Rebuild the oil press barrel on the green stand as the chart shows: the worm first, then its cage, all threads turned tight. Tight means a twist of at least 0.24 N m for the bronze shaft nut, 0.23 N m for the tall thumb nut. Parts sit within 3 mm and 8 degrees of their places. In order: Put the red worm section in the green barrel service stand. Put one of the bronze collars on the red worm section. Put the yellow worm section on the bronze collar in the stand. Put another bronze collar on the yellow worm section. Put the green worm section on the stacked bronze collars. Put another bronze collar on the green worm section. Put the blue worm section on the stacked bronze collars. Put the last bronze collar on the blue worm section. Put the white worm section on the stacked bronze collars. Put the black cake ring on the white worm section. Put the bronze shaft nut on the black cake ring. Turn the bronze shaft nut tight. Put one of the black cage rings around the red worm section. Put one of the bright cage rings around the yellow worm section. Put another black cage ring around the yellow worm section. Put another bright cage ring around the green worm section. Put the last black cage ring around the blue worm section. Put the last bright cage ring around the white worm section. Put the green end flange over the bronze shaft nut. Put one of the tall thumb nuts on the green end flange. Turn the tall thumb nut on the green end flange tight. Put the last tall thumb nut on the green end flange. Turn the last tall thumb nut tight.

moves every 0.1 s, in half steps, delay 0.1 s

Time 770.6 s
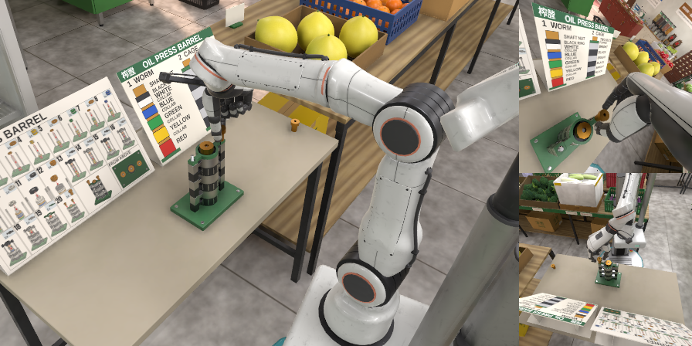C542 R485684492502600499501501600020t522538676i522596678m509562605r486557594l469556584e567604392

R502498499500434504500
R502498499500438504500
R502496499502446504500
R502496499502450504500
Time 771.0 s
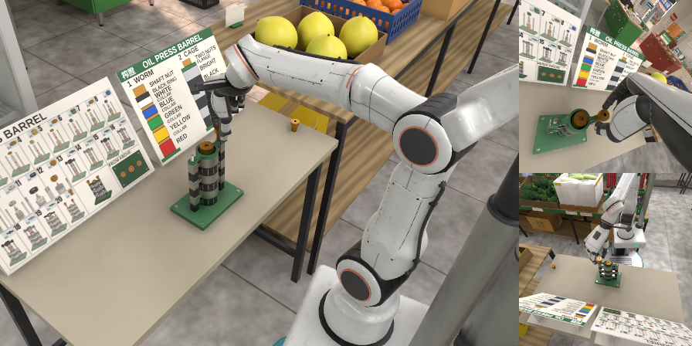C542 R485684492501600500455501589020t522538676i522596678m509562605r486557594l469556584e571604387

R502498499501452502500
R503500501499452503500
R501500502499452503500
R501500502499450503500
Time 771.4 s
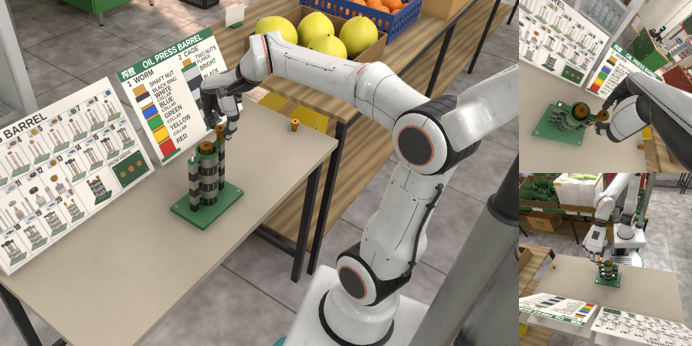C542 R485683492501600501426500567020t522538676i522596678m509562605r486557594l469556584e569604389

R500498500498448501500
R500500500498448501500
R500500500498450501500
R500500500498464501500
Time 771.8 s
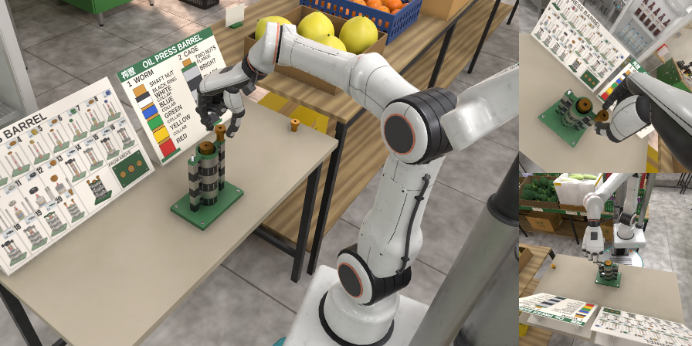C542 R485683492501600501406500534020t522538676i522596678m509562605r486557594l469556584e565604396

hold
hold
R501498497498500501500
hold
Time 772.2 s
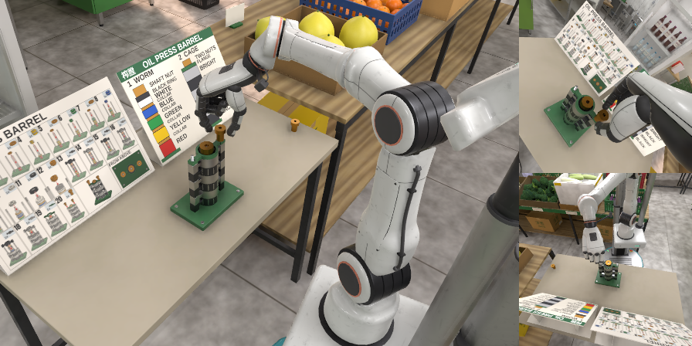C542 R485683492501600501403500524020t522538676i522596678m509562605r486557594l469556584e564604398

Ri500498500
Rt500504500i500494500
R502500499500502500500
R502500499500504500500t500504500i500494499
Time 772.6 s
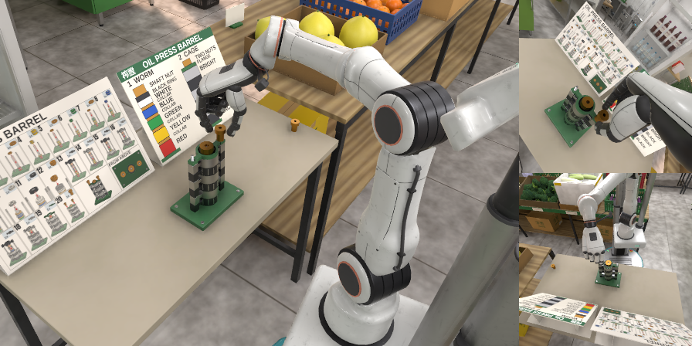C542 R485683492500600500403500524016t522540676i522592679m509562605r486557594l469556584e564604398

Rt499504500i500494500
R500498500500502500500t500501499i500497499
R500498500500502500500t501511497i502487496m500500498r500500497l501500498
R502500499500504500500t502522493i504478492m500500495r500500496l501501496
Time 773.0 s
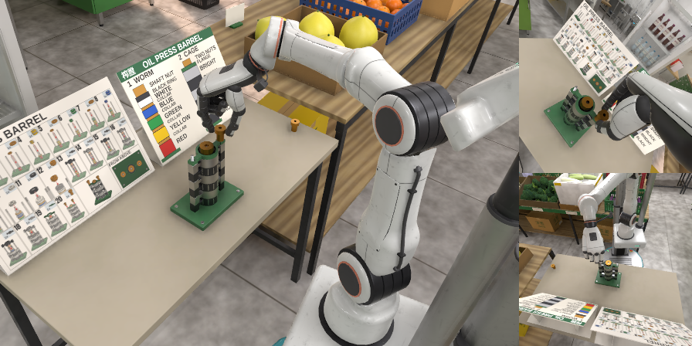C542 R485683492500600500403500526013t522541676i522589678m509562605r486557594l469556584e564604397

Rt502527492i504474491r500500496
R502498499500512500500m500500495r500500496l501501496
R502498499500524500500m500500496r500500496l501501497
R502498499500538500500t503526492i504474491m500500496r500501496l501501497
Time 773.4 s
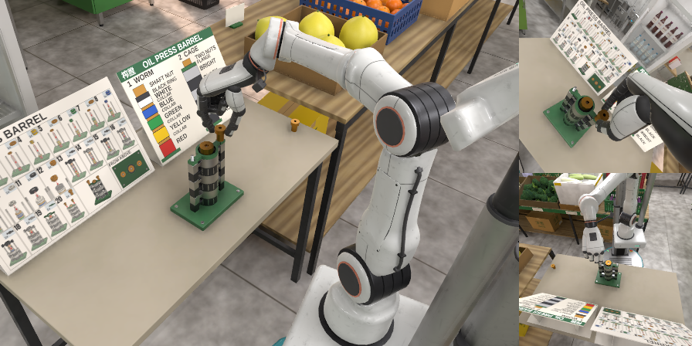C542 R485684492500600500406500533011t521543676i522587678m509562599r486557588l470557579e565604395

R502498499502548499500m500500496r500501496l500501497
R502498499502552499500m500500496r500501496l500501497
R504498498502550499500t506526492m500500496r499501496l500501497
R504498500502548499500m500500496r499501497l500501497
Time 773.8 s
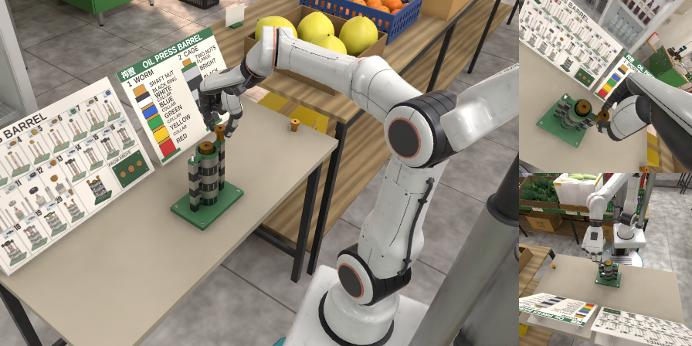C542 R485684492500600499423501563010t518543676i522587678m510562594r486558583l470558575e569604389

R502498499502546499500
R502498499502546499500t507525492m500501497r500502498
R502498499502548499500
R501498497501554497500
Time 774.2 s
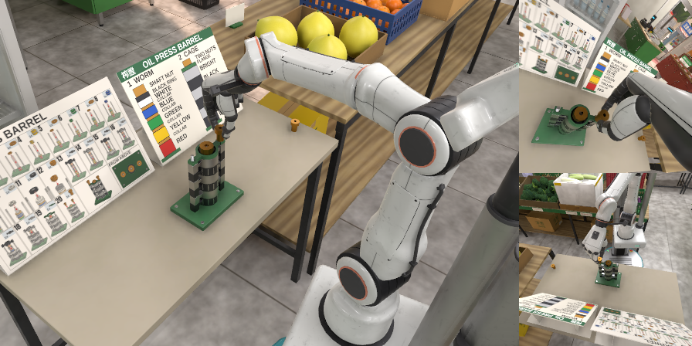C542 R485683492499600500449500586010t518544676i522587678m510563589r486559580l469559573e571604387

R501498497501556497500
R502498499501562497500
R502498499499568498500t509525492i504475491m499501500r499502499
R502498499499570498500
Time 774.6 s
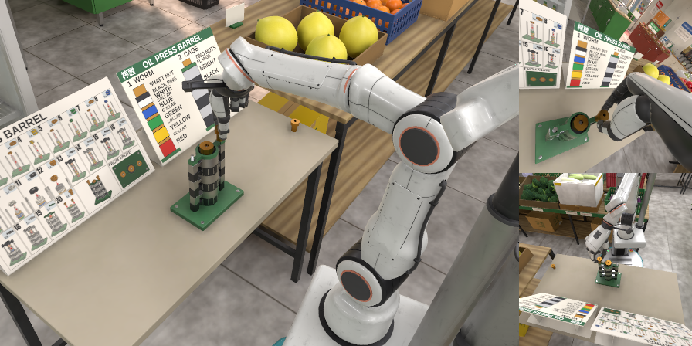C542 R485683492499600500490500600010t518544676i522587678m510563589r486560580l469559572e568604391

R502498499498572496500
R501498497498566496500
R499498498498558496500t511525492i504476491
R501498497498540496500
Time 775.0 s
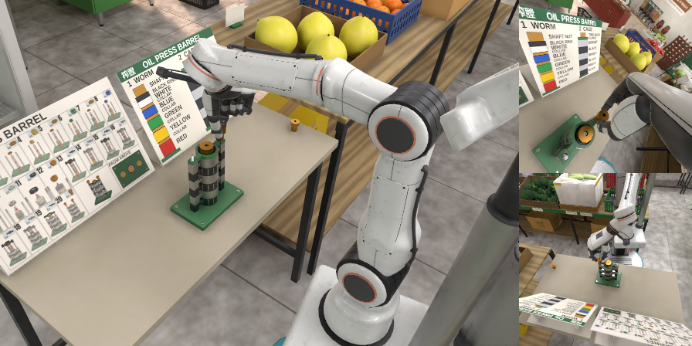C542 R485683492499600500539500592010t517544676i522586678m509564589r485561579l469559572e558605398

R501498497498520496500
hold
Rt513525492
hold
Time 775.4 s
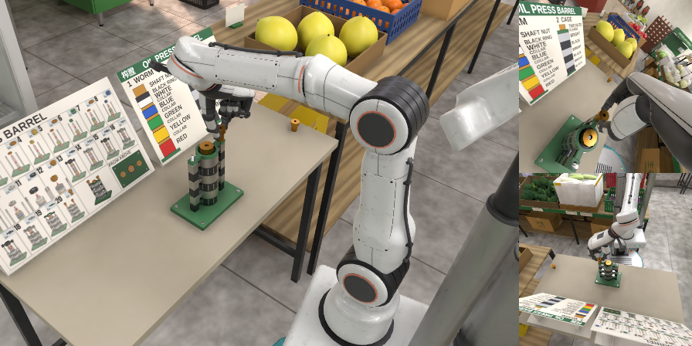C542 R485684492500600500551500586010t517544676i522586678m509564589r485561579l469559572e555605400

R501498497500510500500
R501498497500524500500
R501498497498538501500t514526492i503477492
R501498497498548501500
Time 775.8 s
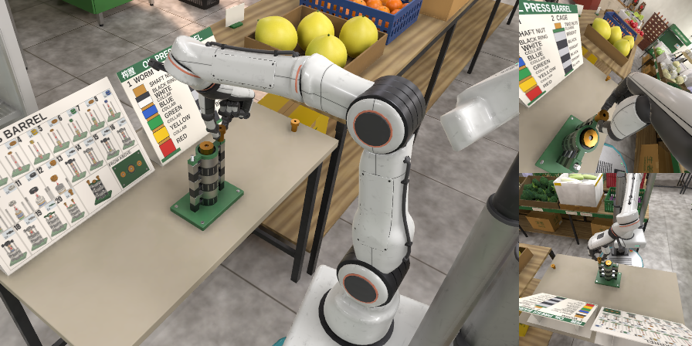C542 R485684492500600501560499580010t517544676i522586678m509564589r485561579l469559572e551606403

R501498497497550499500
R501498497499550498500
R501498497499536498500
R501500497497518499500t515526491
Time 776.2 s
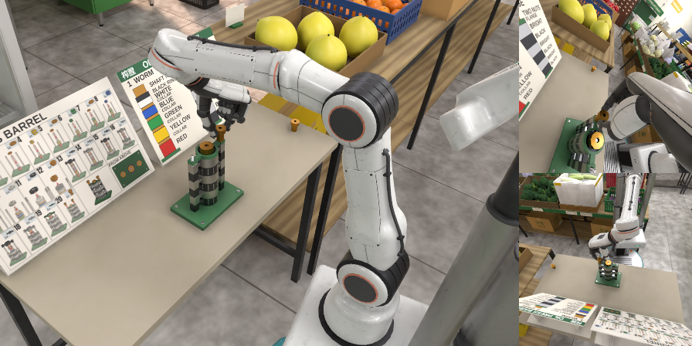C542 R485683492500600501583499556010t517544676i522587678m509564589r485561579l469559572e543609409

hold
hold
R501498497500516500500t516526491
R501498497500532500500
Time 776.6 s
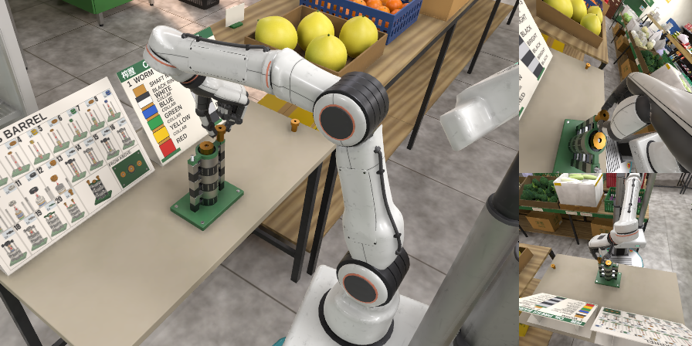C542 R485683492500600500585500552010t518544676i522587678m509564589r485561579l469559572e542610410

R501498497498544501500
R501498497498552501500
R501500497498552501500
R501500497498546501500
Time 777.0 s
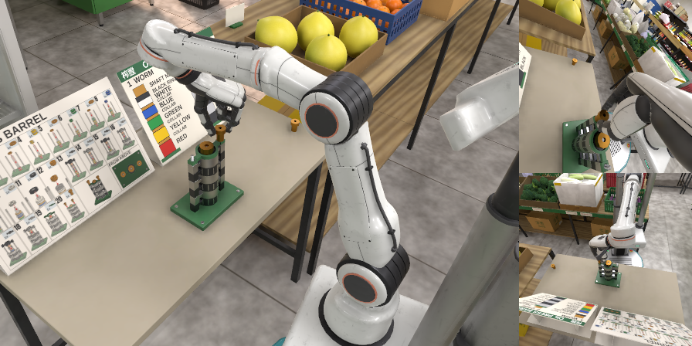C542 R485683492500600501597500523011t518544676i522587678m509564589r485561579l469559572e535614416

R501500497497530499500t518526491
hold
hold
hold
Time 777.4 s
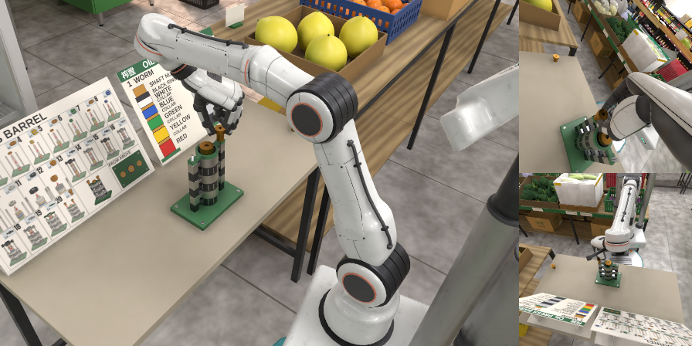C542 R485684491501600500600499507010t521545675i522587678m509564589r485561579l469559572e532616419

Rt511519495i503482494
R502498508501502502500t504506498i501494498
Rt500499500i500501500
Rt501498500
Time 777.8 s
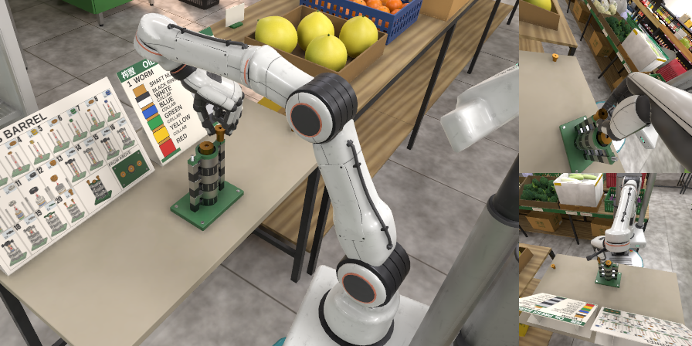C542 R485684491500600500600500506011t520544675i522589678m509564589r485561579l469559572e532616419

Rt501498500i500501500
Rt501498500i500501500
Rt501495500i500506499m500499502r500499502l500499502
Rt501491500i500510499m500500503l500500504
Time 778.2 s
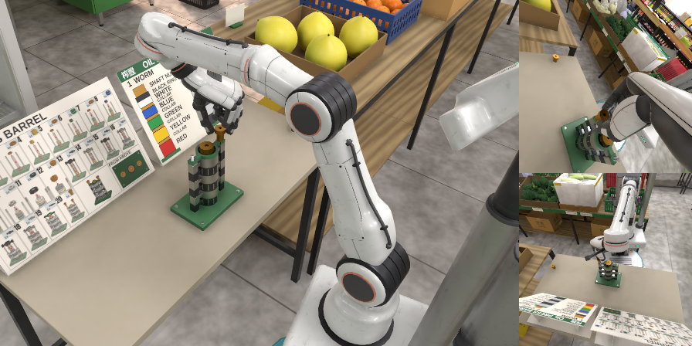C542 R485684492500600500600500506016t521541676i522592679m509564589r485561579l469559572e532616420

Rt500494501i499507500m500498510r500497508l500499505
Rt500497501i500503500m500500508r500498505l501497508
R504494498m500499506r501496506
R507476501i500499500m500500503r501497505l501500503
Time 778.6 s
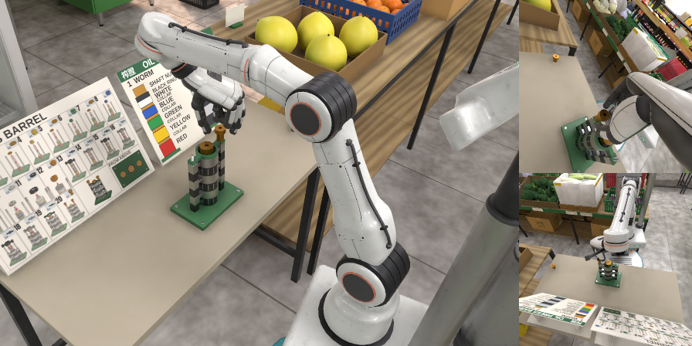C542 R485684492500600500600500506026t521534676i521600678m509563598r486558587l469556580e532616420

R514460507500498500500m500500503l501500502
R533474520500486500500m500500503r500500503l501500502
R549498530500474500500m500500503r499501502
R556516536500466500500m500500503l500499502
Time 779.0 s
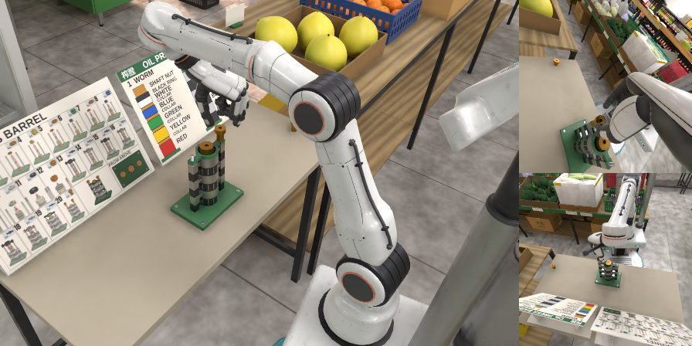C542 R490679495500600500599500513026t521534677i521600678m509562602r486555592l470556583e537613418

R559524537502462499500m500500503r500501502l500499501
R562536538501462497500t503515499m500500503r500501501
R567544539502464495500t504529498
R570552540505464491500t504542498
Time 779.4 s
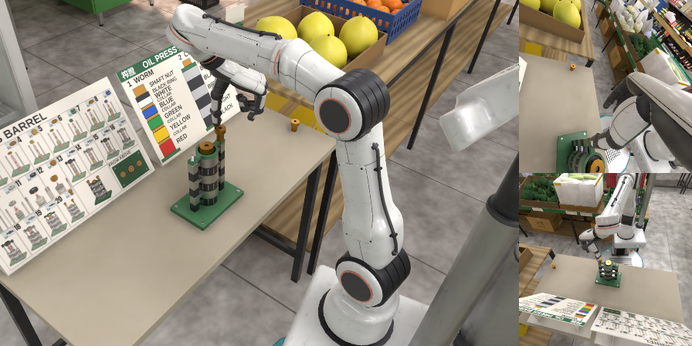C542 R500680502495600498592505539059t520500677i521600678m509562605r486557594l470555585e548608411

R570560540507462486500t504553496
R570566542508462483500t502563495
R561558542510462484500t500527496
R550526541509462491500t498491502
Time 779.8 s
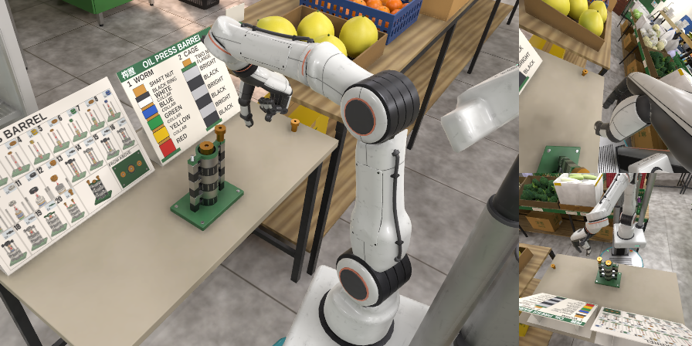C542 R514690512497600497577505563008t524551673i521600678m509562606r486557594l470555585e556606407

R546526542506462495500t498482504
R544526548505462497500
R541528549504464498500t500494501
R538526553504464498500
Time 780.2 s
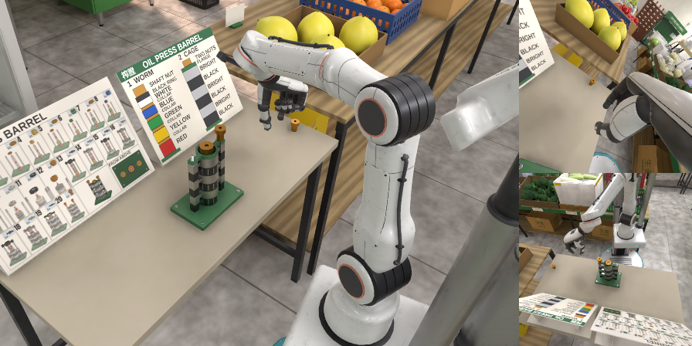C542 R524696521500600498556502583024t521535676i521600678m509562606r486557594l470555585e559606405

R534526555504462500500
R531526558504462500500t500499500
R528526560503464501500
R526526561503464501500
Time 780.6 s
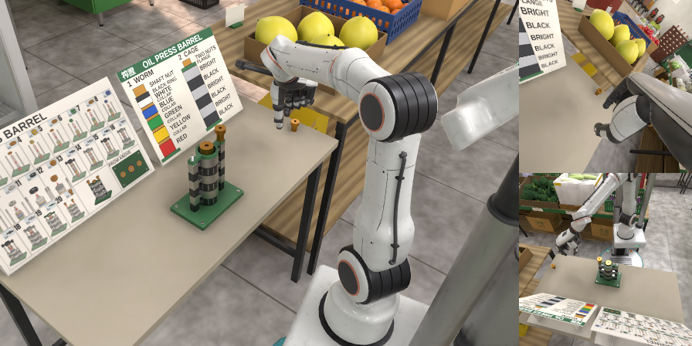C542 R531701534501600498531501595025t521534677i521600678m509562606r486557594l470555585e560606410

R525526559503462503500
R523524560503462503500
R524524562503464503500
R524524562503464503500
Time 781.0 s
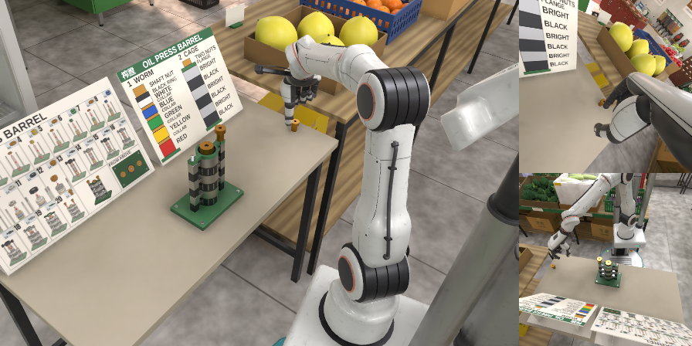C542 R535706545501600498507502600026t521534677i521600678m509562606r486557594l470555585e560608417

R525524559503464503500
R524526557505464502500
R522530556503466503500
R520538552503466503500
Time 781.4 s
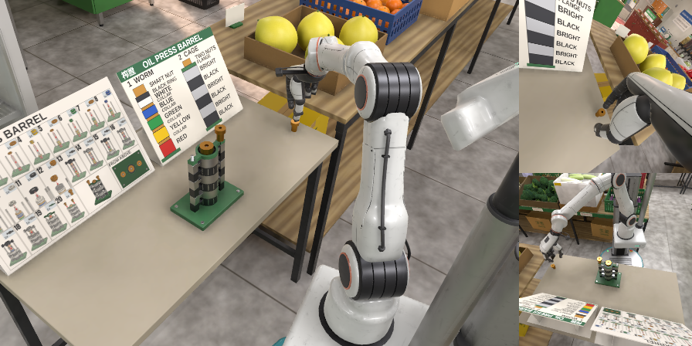C542 R541713559501600499476501597026t521534677i521600678m509562606r486557594l470555585e563615433

R519544546503466503500
R514544531502476504500
R508538516
R500526504503500501500
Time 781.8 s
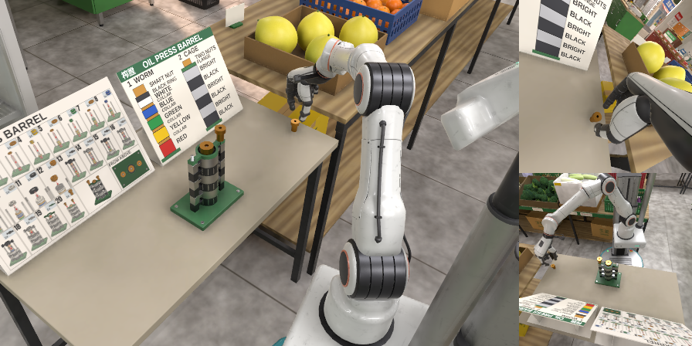C542 R545722568501600499457501590026t521534677i521600678m509562606r486557594l470555585e565621444

R500514500
hold
hold
hold
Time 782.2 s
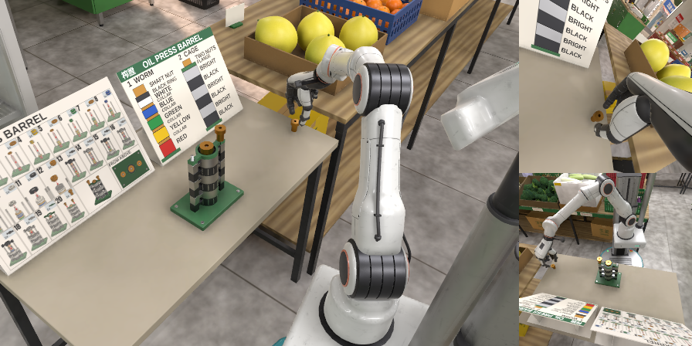C542 R545725568500600500458500591026t521534677i521600678m509562606r486557594l470555585e565621444

hold
hold
R498496496
hold
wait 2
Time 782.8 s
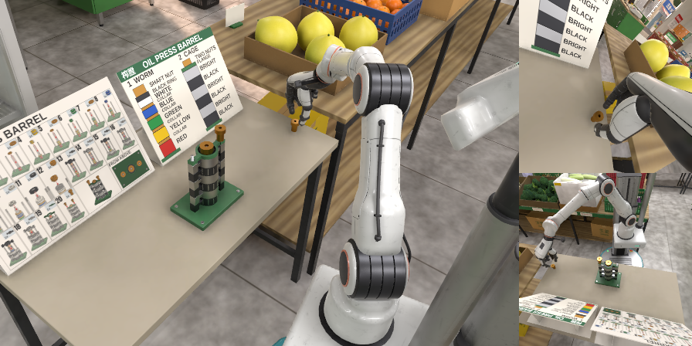C542 R545724568500600500458500591026t521534677i521600678m509562606r486557594l470555585e565621444

R497514503
R495530509
R494536507
R498526501
R498512496
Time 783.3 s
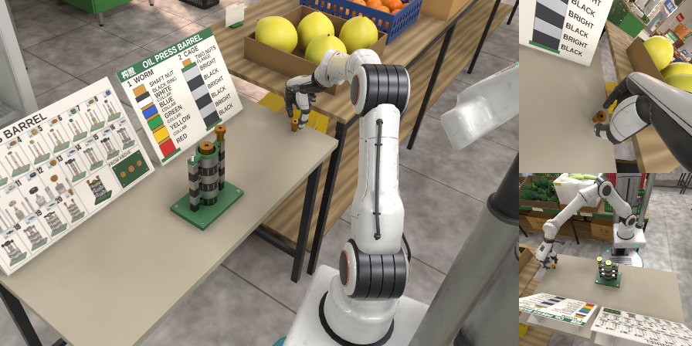C542 R544730570500600500458501591026t521534677i521600678m509562606r486557594l470555585e565624447

hold
hold
hold
Rt500503500i500497500
Rt500505500i500495500
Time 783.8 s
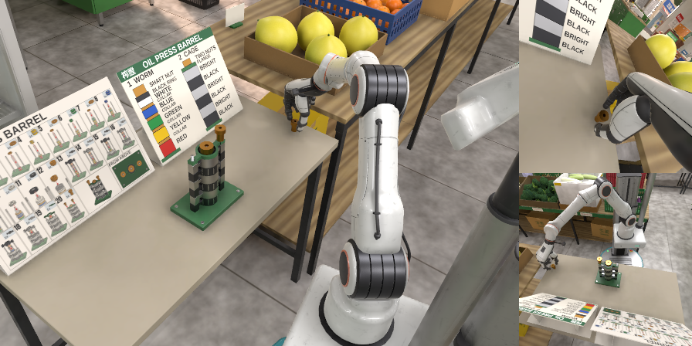C542 R544732570500600500458500591025t521534677i521599678m509562606r486557594l470555585e565624448

Ri500495500
Rt500504500i500495500
Rt500504500i500495500
Rt500504500i500495500
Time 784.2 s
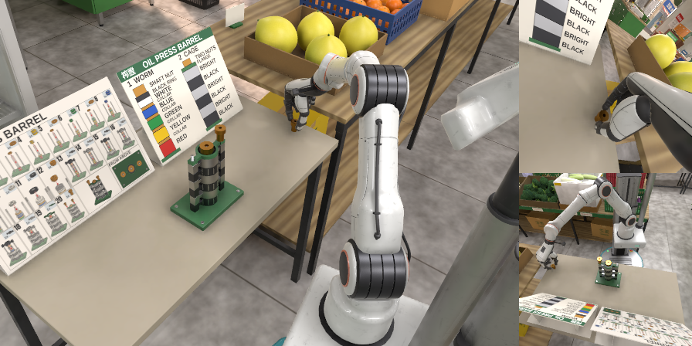C542 R544732570500600500458500591016t522540677i522593678m509562606r486557594l470555585e565624448

Rt500504500i500494500
Rt499499500i500494500
Rt500501500i500498500
Rt501511497i502490497m500500498r500501498l501500498
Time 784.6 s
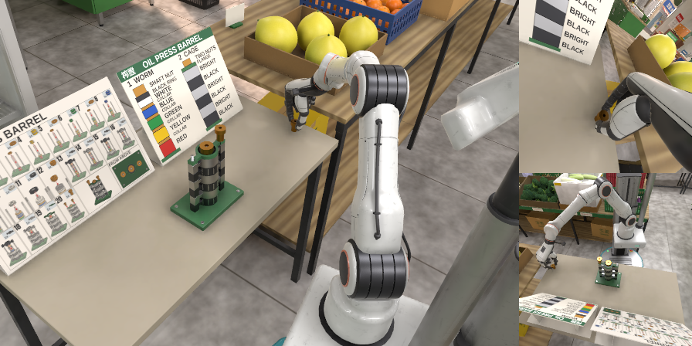C542 R544732570500600500458500591013t521540677i522588679m509562606r486557594l470555585e565624448

Rt502523493i503481493m500499495r500500496l501501496
Rt502529491i504475490r500500496
Rt502527491m500500495r500500496l501501496
Rt502527491i504475490m500500495r500500496l501501496
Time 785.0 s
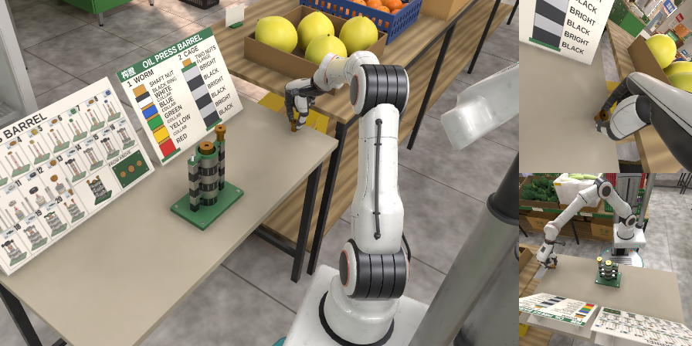C542 R544732570500600500458500591009t522543676i522586678m509561600r486557589l470556580e565624448

Ri504475491r500501496
Rm500500496r500501496l500501497
R502494499m500500496r500501496l500501497
R501480497
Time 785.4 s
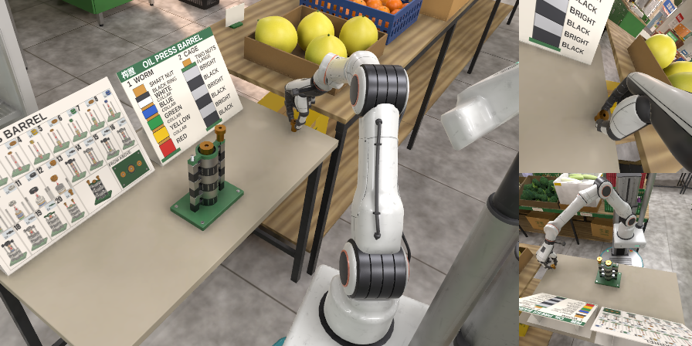C542 R544732570500600500458500591009t522544676i522587678m509562596r486558584l470558576e565624448

R500464496500498500500m500500496r499501497l500501497
R493446485500496500500
R489438472500492500500m500501497r499502498
R478436448500486500500
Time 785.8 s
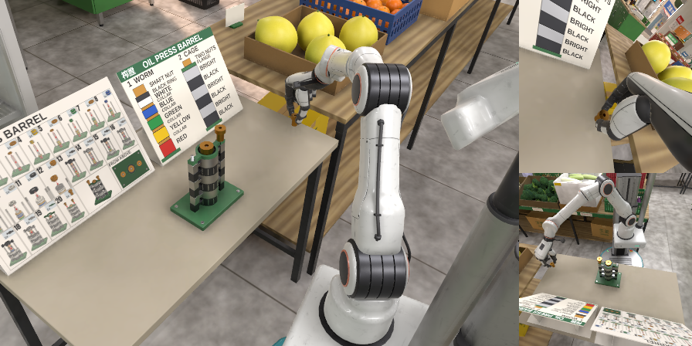C542 R543722567500600501455500589009t522544676i522587678m510562591r486559581l469559573e565620443

R470442426500480500500i505474490m500502498r500502499
R461448412498478501500
R462452409497478499500
R462456409497478499500
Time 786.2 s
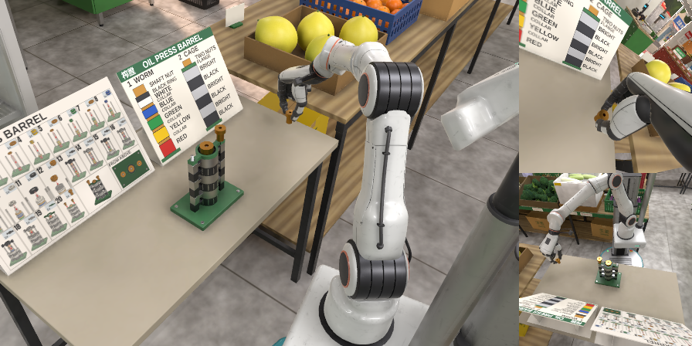C542 R535710550501600502442499581010t522544676i523587678m510564589r486560580l469559573e564612428

R460456408496476502500
R460454408496476502500
R461454406496476500500
R461456408496478500500
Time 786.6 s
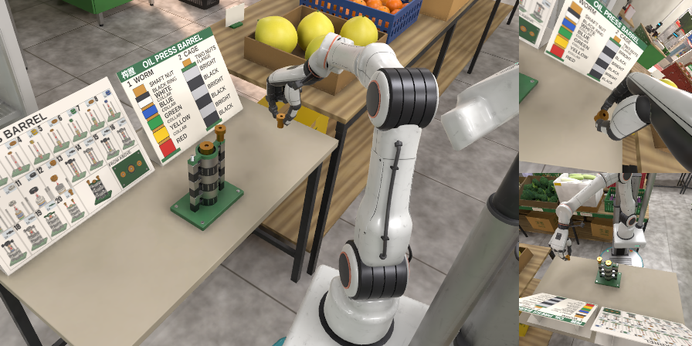C542 R526701531501600502429499570010t522544676i523587678m510564589r486560580l469559573e564606412

R461456408496478502500
R460454408496476502500
R460454410496476500500
R462456409496478500500
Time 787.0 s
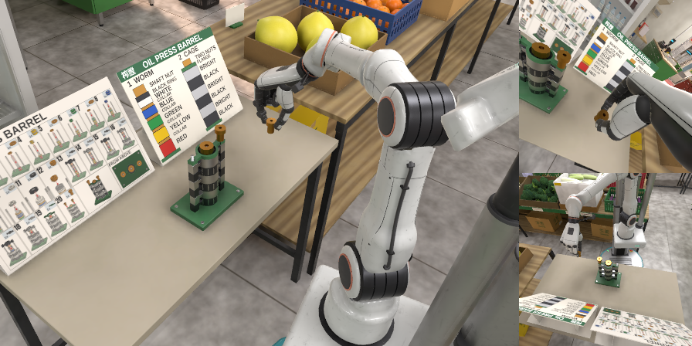C542 R517691512500600502418499557010t522544676i523587678m510564589r486560580l469559573e566604397

R461456408496478500500
R461454408496478500500
R458454409496476502500
R454456411496476502500
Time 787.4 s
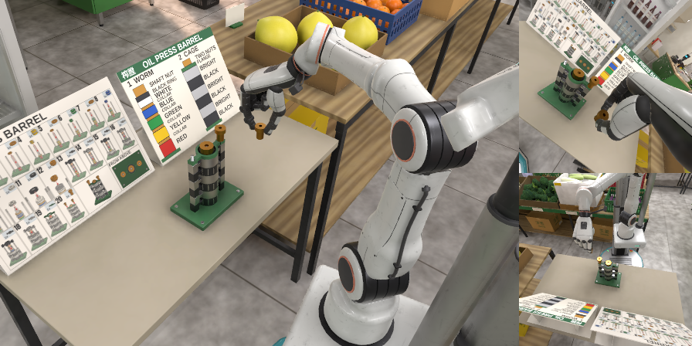C542 R508682492500600502410499543010t522544676i523587678m510564589r486560580l469559573e569605383

R448462416497478499500
R434468425497478499500
R420476436496476500500
R407488453496476502500
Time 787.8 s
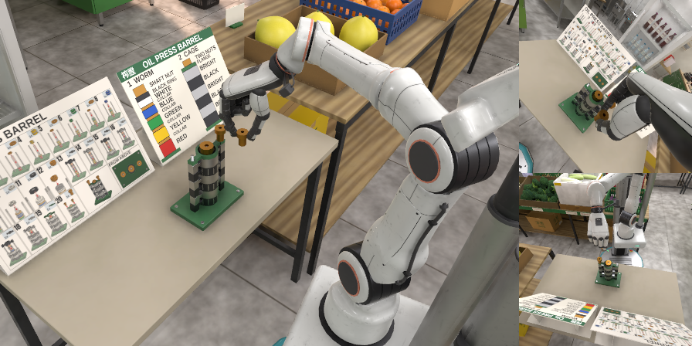C542 R497675478501600502405500530010t522544676i523587678m510564589r486560580l469559573e573605378

R401498467496478502500t503526491
R408504479496480502500
R421504486497484503500
R439504491
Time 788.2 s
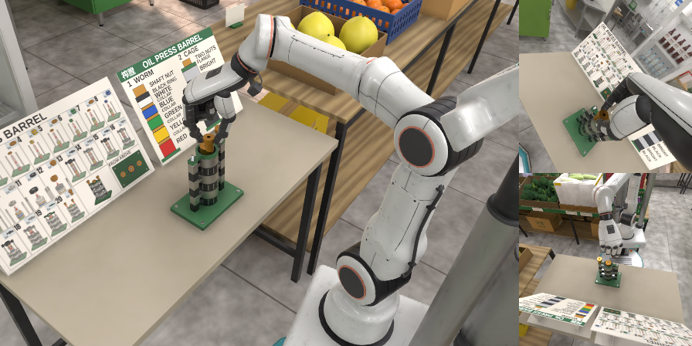C542 R475675471502600500401502513010t523544676i523587678m510564589r486560580l469559573e569604389

R457502493500498504500
R476502496
R488500499
hold
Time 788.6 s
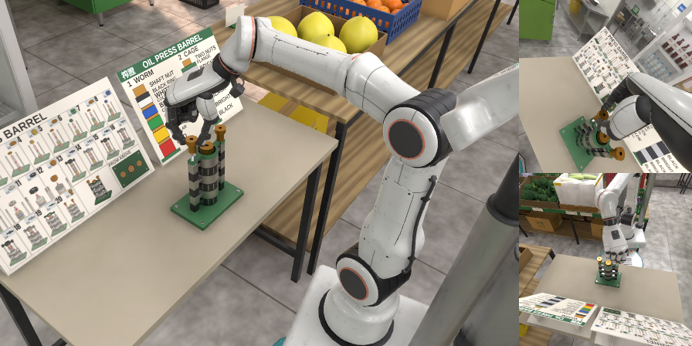C542 R468676470500600500401500512010t523544676i523587678m510564589r486560580l469559573e567604391

hold
hold
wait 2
R503498501
hold
